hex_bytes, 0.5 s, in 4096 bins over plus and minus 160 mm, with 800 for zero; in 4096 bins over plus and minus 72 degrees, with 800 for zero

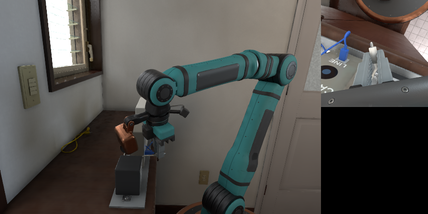R 7 304 550, 7 97 22, 53 15 -84, 11. Camera 390, 1 27 96, 100 -4 0

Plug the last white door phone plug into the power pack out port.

83488685B92C7C1209FFF
